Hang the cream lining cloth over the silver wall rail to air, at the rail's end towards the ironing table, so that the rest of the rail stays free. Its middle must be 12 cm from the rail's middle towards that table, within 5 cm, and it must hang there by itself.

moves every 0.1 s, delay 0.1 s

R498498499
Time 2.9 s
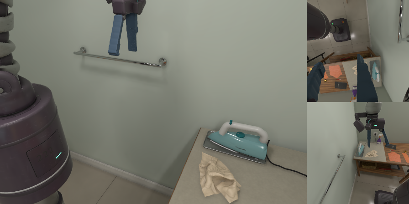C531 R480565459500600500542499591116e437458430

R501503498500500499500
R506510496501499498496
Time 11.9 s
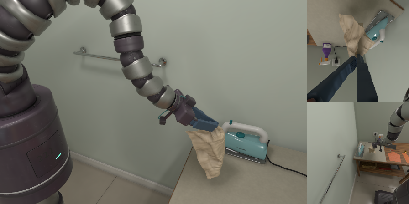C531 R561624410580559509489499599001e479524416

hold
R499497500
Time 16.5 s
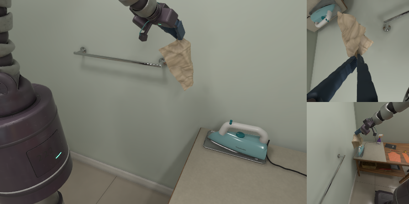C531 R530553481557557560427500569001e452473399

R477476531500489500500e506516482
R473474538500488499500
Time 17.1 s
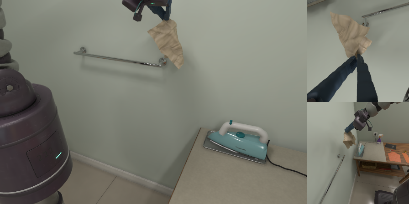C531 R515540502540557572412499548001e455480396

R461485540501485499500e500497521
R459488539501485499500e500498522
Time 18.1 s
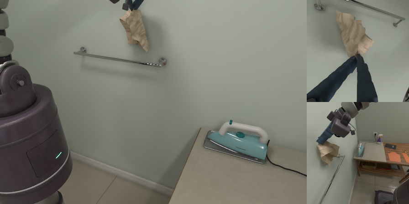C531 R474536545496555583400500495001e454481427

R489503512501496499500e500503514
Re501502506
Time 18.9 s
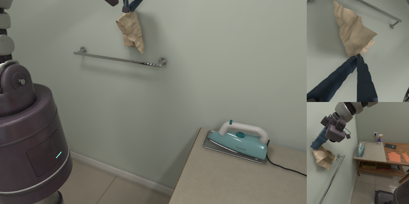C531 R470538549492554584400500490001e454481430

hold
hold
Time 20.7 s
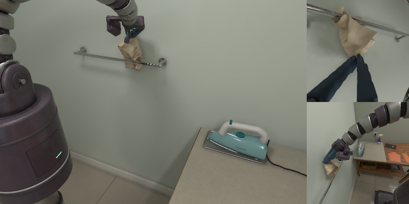C531 R469576550492555583400499491001e460505434

R498530497
R497529494498502500500
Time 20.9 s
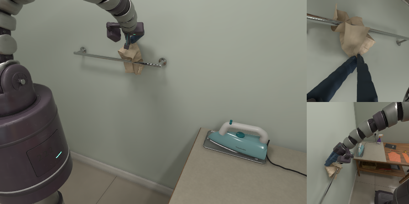C531 R469583550493556583400500492001e460509435

R494525486498503500500
R490515480498504500500
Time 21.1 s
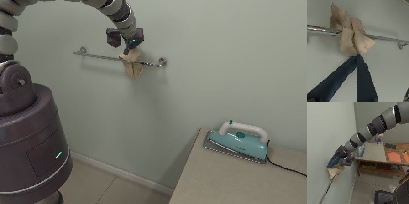C531 R468588549495557582400500493001e461510435

R489507476498504500500
R488505476498504500500
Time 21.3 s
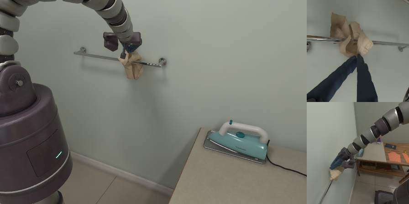C531 R466591544498558582400500497001e462512432

R489507478497504500500
R490510480497504501500
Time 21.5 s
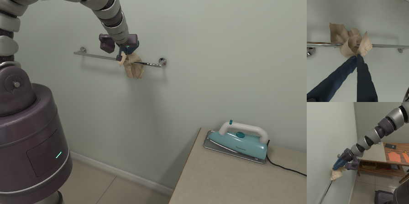C531 R464592539501558581400500501001e462512427

R492513483498504501500
R493515486498504500500
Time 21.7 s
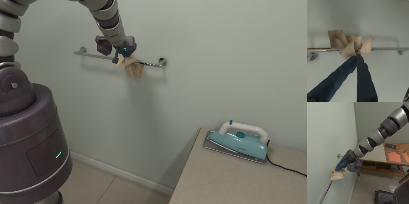C531 R462595535504560580400500505001e462512425

R494516489498503500500
R496513492498502500500
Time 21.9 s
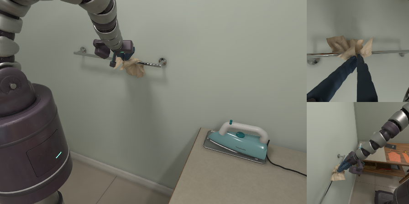C531 R461599532507560579400500508001e462514423

R498507496
R499501498
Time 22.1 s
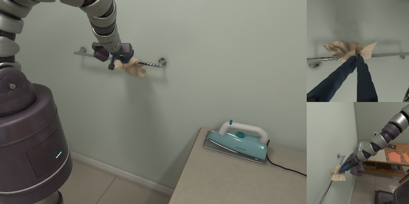C531 R461602531507561579400500509001e462517423

hold
hold
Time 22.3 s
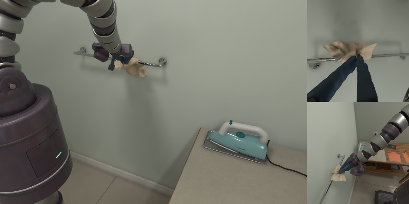C531 R461602530507561579400500509001e462517423

hold
hold
hold
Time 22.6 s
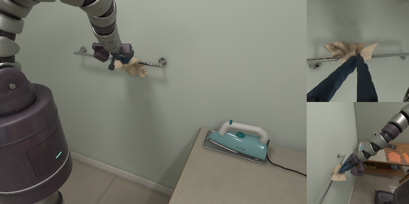C531 R461602530507562578400500509001e462516423

R499504500500502500500
R500509501500504500500
R500513502499504500500
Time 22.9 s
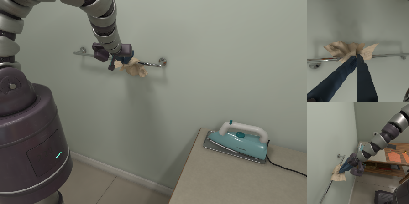C531 R461603531509562578401500511001e462519424

R499514501499504500500
R500515501499504500500e499504517
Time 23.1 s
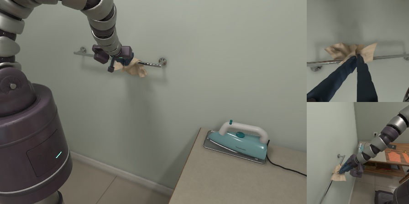C531 R462606531511562578401500513001e462520425

R501513501499505500500
R500512502500504500500
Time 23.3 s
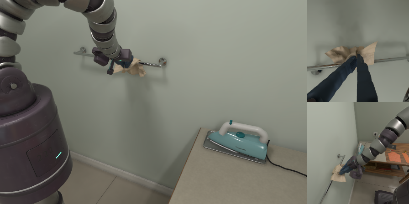C531 R462610531513562577401500516001e462521427

R499510501500504500516
R499505499e499499511
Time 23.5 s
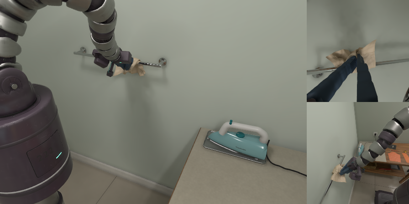C531 R462613532515562577402500520001e461523429

hold
R498500499
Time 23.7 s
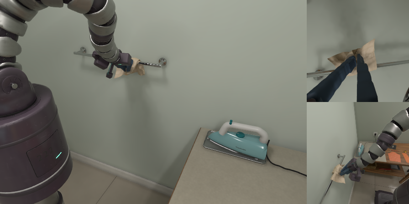C531 R463614532517562576402500522013e461524431

R498500499499500500515
hold
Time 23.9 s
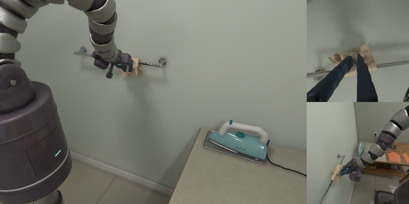C531 R462615532517563576402500522021e461523432

R498497500500500500500
hold
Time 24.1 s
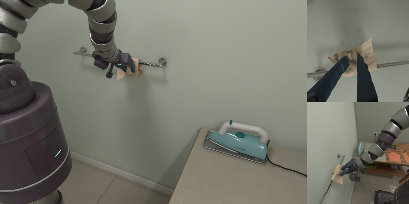C531 R462614532517563576402500522033e461523433

R499499499500500500507
R499499499
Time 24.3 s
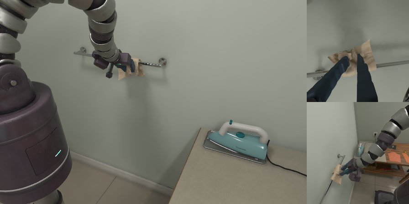C531 R462614532517563576402500522036e461523433

R499497498
R497493494499501500500
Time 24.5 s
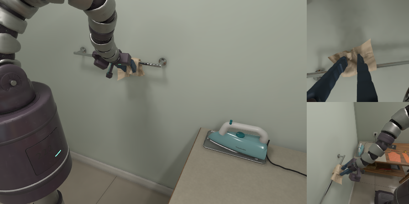C531 R462614532517563576402500522040e461523432

R495488488498501501505
R492483484497501501500e489466503
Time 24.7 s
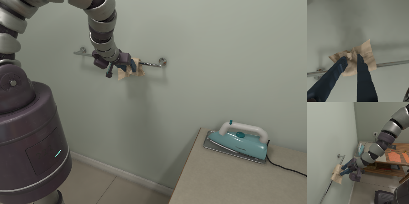C531 R462613531517564575403500522043e461519432

R494478481496503501509e484459504
R495470482496503501500e480454500
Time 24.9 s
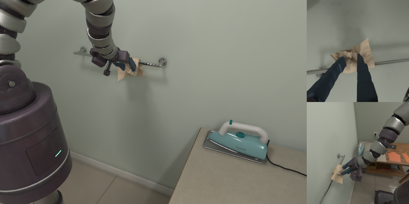C531 R460609527518566573403500524048e457510432

R494464484496503501511e477452497
R494461486497504501500
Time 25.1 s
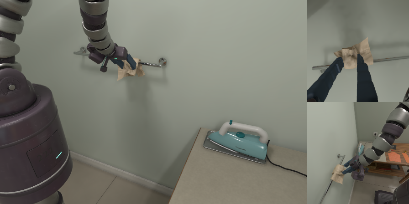C531 R460604524519567572403500526054e455505432

R495460489498504500506
R497466492499503500500
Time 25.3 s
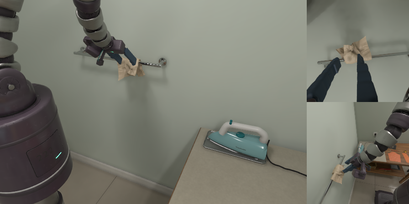C531 R458596521520569569404499529065e449495431

R498474495500502500500
R499486498
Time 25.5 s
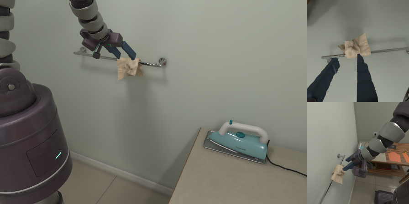C531 R458589519522570568405500531069e443487430

hold
R500497500501500499500
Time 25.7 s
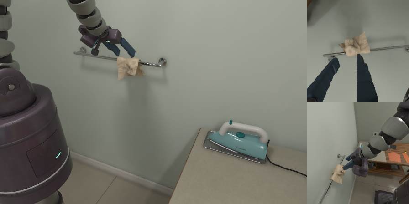C531 R457586518522570568405500532069e441484429

hold
hold
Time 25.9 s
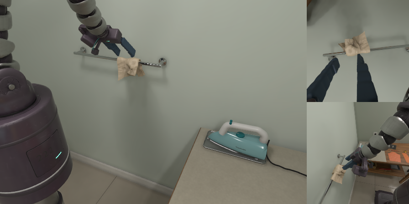C531 R458586518523570568405500532069e441484429

hold
hold
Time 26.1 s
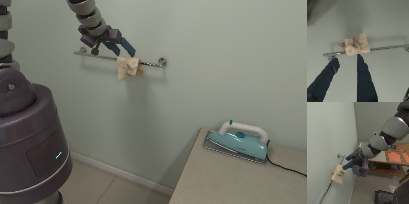C531 R458586518523569568405500532069e441484429

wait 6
R499498499
hold
hold
R499498500
hold
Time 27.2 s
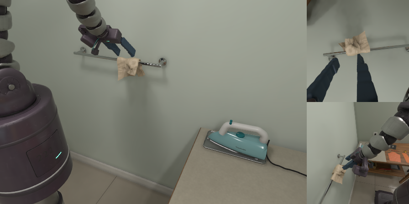C531 R458586518523569568405500532069e441484429

hold
hold
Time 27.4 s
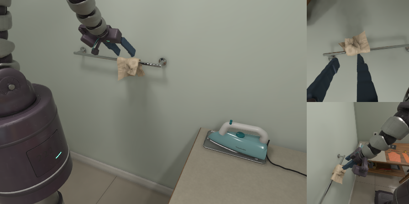C531 R458586518523569568405500532069e441484429

hold
hold
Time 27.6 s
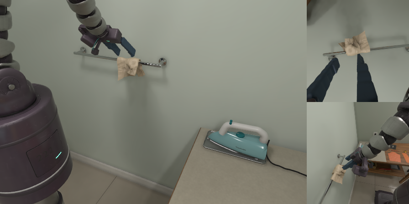C531 R458586518523569568405500532069e441484429

done
